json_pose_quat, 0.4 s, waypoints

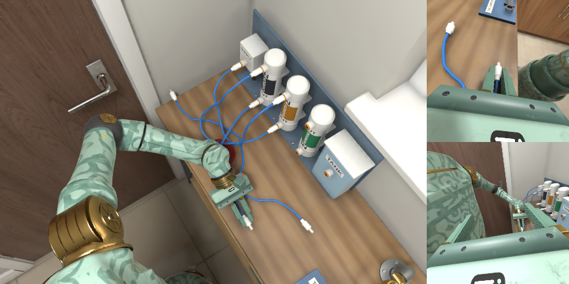R 309 -88 366, -21 98 -7, 98 21 3, 110. L 371 208 15, 7 -83 -56, -100 -9 0, 14. Base. Camera 248 21 1103, 12 37 -92, 90 -43 -6
{"right": {"position": [0.309, -0.088, 0.366], "rotation": [0.524, -0.453, -0.574, -0.437], "gripper": 0.110}, "left": {"position": [0.371, 0.208, 0.015], "rotation": [0.316, 0.652, -0.596, 0.346], "gripper": 0.014}, "base": [0.000, 0.000, 0.000]}

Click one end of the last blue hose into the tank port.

{"right": {"position": [0.310, -0.088, 0.366]}, "left": {"position": [0.372, 0.205, 0.117], "rotation": [0.310, 0.700, -0.430, 0.479], "gripper": 0.000}, "base": [0.000, 0.000, -0.001]}
